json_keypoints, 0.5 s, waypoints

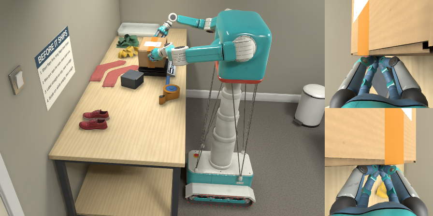R 524 -478 170, 56 47 -68, 75 -63 18, 0, tips 0 -6 122, 3 0 122, 0 6 123, -4 0 121. L 535 -205 167, 64 -59 -50, -76 -57 -30, 0, tips 0 5 123, 4 0 122, 0 -5 124, -5 0 122. Base. Camera 339 1642 997, 5 -83 -56, -100 -7 1
{"right": {"points": [456.9, -534.3, 251.7, 516.6, -471.6, 168.0, 531.6, -484.3, 171.7], "thumb": [0.0, -5.9, 122.5], "index": [2.7, 0.0, 122.3], "middle": [0.0, 6.1, 123.1], "ring": [-4.3, 0.0, 121.2]}, "left": {"points": [459.0, -134.7, 227.6, 527.6, -210.6, 164.2, 542.9, -199.2, 170.2], "thumb": [0.0, 4.9, 123.3], "index": [3.8, 0.0, 122.3], "middle": [0.0, -5.1, 123.7], "ring": [-5.1, 0.0, 122.1]}, "base": [0.0, 0.0, 0.000]}

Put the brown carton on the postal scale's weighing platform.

{"right": {"points": [457.4, -526.4, 223.3, 516.6, -462.9, 139.9, 531.7, -475.4, 143.5], "thumb": [0.0, 25.1, 93.7], "index": [-36.7, 0.0, 76.1], "middle": [0.0, -35.9, 75.5], "ring": [34.1, 0.0, 78.3]}, "left": {"points": [455.5, -142.1, 200.9, 523.1, -218.9, 137.3, 538.5, -207.7, 143.3], "thumb": [0.0, -29.1, 91.9], "index": [-36.0, 0.0, 75.1], "middle": [0.0, 37.3, 74.1], "ring": [34.8, 0.0, 77.5]}}
